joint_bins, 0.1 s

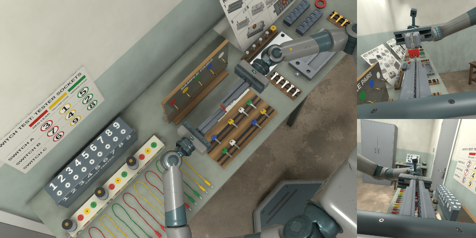R joints 65 41 -69 110 -36 27 112, 568 49 352, 1 100 0, 100 -1 0, 6. L joints 43 45 -42 105 135 -52 -67, 567 73 297, -2 -100 -3, -100 2 0, 1. Torso joints 748. Base. Camera 185 508 1813, 30 -19 -94, -71 -70 -8

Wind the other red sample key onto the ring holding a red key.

128 128 128 128 128 128 128 0 116 115 140 122 136 121 116 0 127 128 128 128
